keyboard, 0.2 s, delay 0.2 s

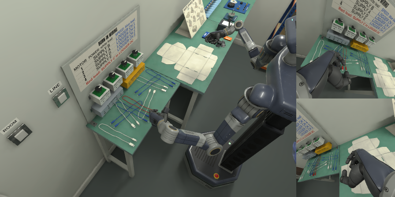R 483 923 1193, -56 48 -68, -65 26 71, 11, tips 17 28 106, 18 66 108, 6 44 74, -10 40 66, -22 39 60. L 93 922 586, 39 49 78, 92 -26 -29, 10, tips 17 -29 106, 18 -65 108, 6 -43 75, -10 -40 66, -21 -39 60. Base. Camera 1216, 2 81 59, 100 -2 0

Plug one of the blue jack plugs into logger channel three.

L> x1 B 47 16 0.4
